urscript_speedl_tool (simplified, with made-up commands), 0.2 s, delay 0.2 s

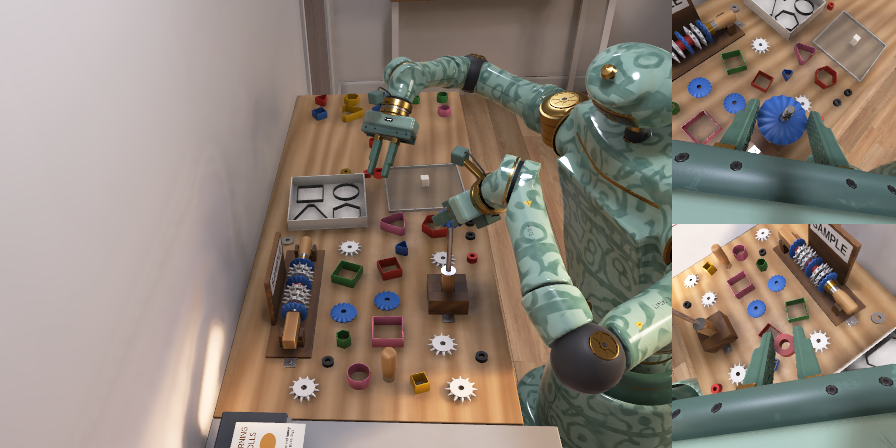R 47 726 1124, -32 71 -63, -90 0 44, 21. L 174 708 933, -35 72 60, 86 -1 52, 54. Base. Camera 937, -4 61 79, 100 6 0

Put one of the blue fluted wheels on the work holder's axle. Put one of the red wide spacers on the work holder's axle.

right: speedl(in_tool([0.000, 0.000, 0.000, 0.00, 0.00, 0.00]), a=5)
right: rq_move(255)
left: speedl(in_tool([-0.092, -0.005, 0.093, 0.00, 0.00, 0.00]), a=5)
left: rq_move(154)
set_base([0.000, 0.000, 0.00])
